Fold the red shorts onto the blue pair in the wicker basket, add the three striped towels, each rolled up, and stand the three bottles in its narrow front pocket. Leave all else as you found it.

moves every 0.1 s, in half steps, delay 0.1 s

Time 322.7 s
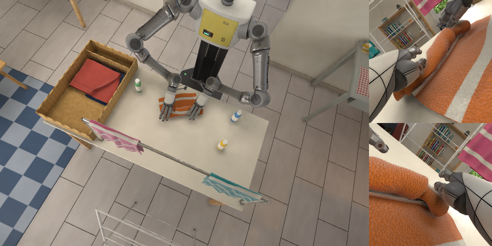C569 R510856400490592462477461411039t531605601i529655605m505666610r481657605e452778478 L557859407480592466546539579039t531395600i529345604m505335610r481343605e647789400

R501454504e491470495 L503454505t499502503
R502450502e491464493 L500450502
R502458500 L500458500t500499499
R502474500 L500476500t501498498
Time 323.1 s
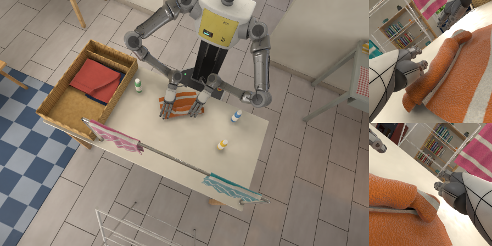C569 R511847400490592462477461411039t531605601i529655605m505666610r481657605e450772478 L557850408480592467547539580042t530398604i529345604m505335610r481343605e648785398

hold
hold
L502498502
R502496502 L502496502
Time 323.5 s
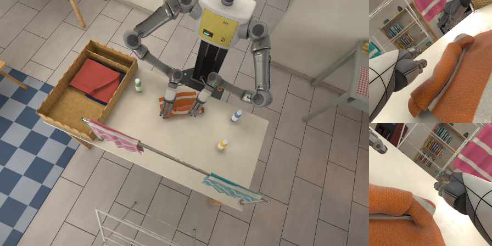C569 R511845400490592462477461411039t531605601i529655605m505666610r481657605e450771478 L557848407480592467547539579040t530396602i529345604m505335610r481343605e648784398

R502486500501496496500 L500484500504496503500e499490494
R504474499501494492500 L498468498505492507500e503486492
R507462497502490486500 L499454494509490509500e509480493
R509454495503486482500 L499448494511486510500e509480493
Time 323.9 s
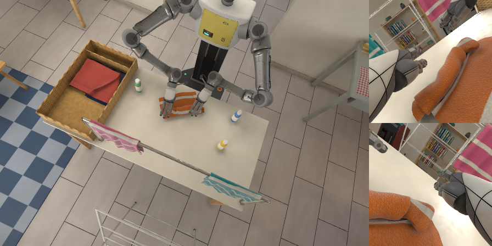C569 R512840399497593463479463409039t531605601i529655605m505666610r481657605e447767479 L557843407478593470541537583040t530396601i529345604m505335610r481343605e649782397

R509458495506484485500 L499450494513484508500e505484495
R509466493510484489500 L497460493514484504500e499488494
R511474492513486492500 L497468493516482500500e491488493
R511476492517486494500 L497472493516482498500
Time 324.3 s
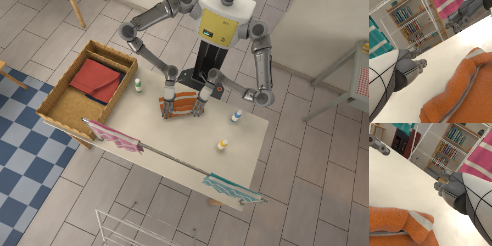C569 R514833398510595470487472405039t531605601i529655605m505666610r481657605e444757481 L556834405478595478528528592040t530396601i529345604m505335610r481343605e649779396

R509478491516484498500 L497476495517482496500
R509482491516484498500 L499480496515482494500
R509490493514488498500 L498488498513486496500
R507494497510492499500 L498494498508490497500
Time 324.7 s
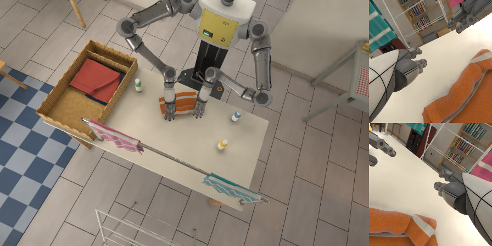C569 R516830396514598484497484401039t531605601i529655605m505666610r481657605e445747477 L556830404483598487517516597040t530396601i529345604m505335610r481343605e646777395

R504494499
hold
R502498502500500500500 L501498504500500500500
hold
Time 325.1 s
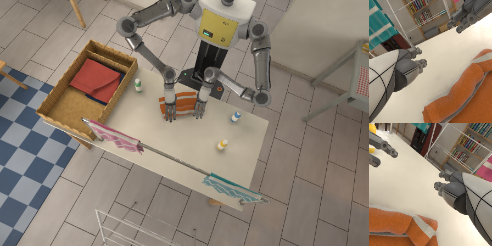C569 R517830396514598486499486401039t531605601i529655605m505666610r481657605e446745476 L556830404484598488515514598040t530396601i529345604m505335610r481343605e646778395

Li500500501
Lt498509509i500505506m500502502r500501501
Lt491540529i498517517m501514513r501507507
Lt484577535i497533525m501533521r504513512
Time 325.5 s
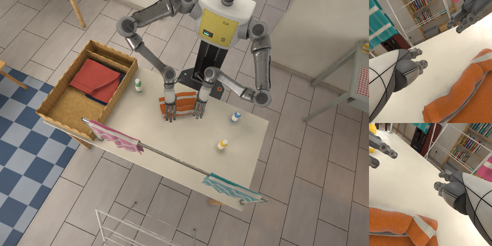C569 R517830396514598486499486401039t531605601i529655605m505666610r481657605e446745476 L556830404484598488515514598046t527407613i528351612m505339615r481346607e646778395

Lt482598522i497533522m502542520r506531521
Li498521512m501531511r506530517
Li499513506m501518505
Lt498517496m500510501r501514505
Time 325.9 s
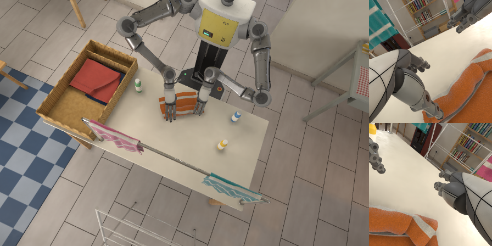C569 R517830396514598486499486401039t531605601i529655605m505666610r481657605e446745476 L556830404484598488515514598103t510502635i525384633m506381635r488379628e646778395

Lm500506500
hold
Rt497490510i499495506m500497503r500499500
Rt491460529i498484516m501486512r502495505 Lt500501500
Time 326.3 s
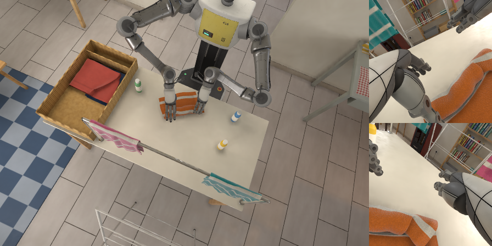C569 R517830396514598486499486401040t530603603i529654606m505665610r481656606e446745476 L556830404484598488515514598104t509510633i525388635m507387635r488387631e646778395

Rt484423535i497468525m501470520r505481515
Rt482402522i497467522m501459520r506474519
Ri498478512m501468512r506465519
Rt494459497i499487506m501480506
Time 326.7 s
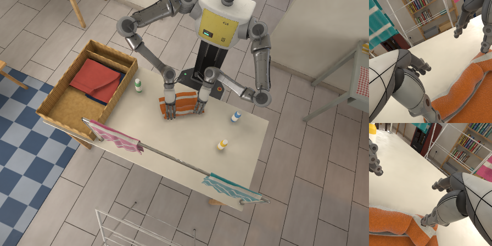C569 R517830396514598486499486401097t511507637i525618633m506623634r487628626e446745476 L556830404484598488515514598104t509510633i525388635m507387635r488387631e646778395

Rt498483496m500490501r501485505
Rr500495501
Rt500498500i500495501m500495500r500497500 Lt500498500i500502500m500502500r500502500
R502504498506500501500t501503500i500493500m500494500r500495500 L500502498506498499500t501495501i500506501m500506500r500505500
